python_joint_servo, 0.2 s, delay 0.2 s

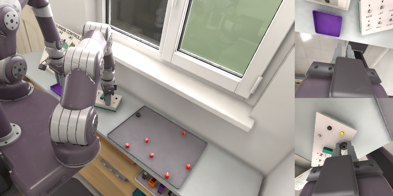R joints -36 46 25 76 0 33 66, 429 76 799, 0 0 -100, -52 -86 0, 23. L joints 24 12 36 118 0 14 -24, 312 300 861, 0 0 -100, 0 -100 0, 18. Torso joints 681. Base. Camera -137 -519 1507, 66 41 -63, 60 -79 13
right.servo_j([-0.621, 0.807, 0.437, 1.323, 0.005, 0.570, 1.159])
right.gripper.move(0.023)
left.servo_j([0.416, 0.210, 0.627, 2.062, 0.004, 0.238, -0.417])
left.gripper.move(0.018)
torso.move(0.681)
base.move(0.000, 0.000, 0.000)

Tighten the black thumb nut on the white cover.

right.servo_j([-0.622, 0.810, 0.439, 1.318, 0.000, 0.571, 2.013])
right.gripper.move(0.000)
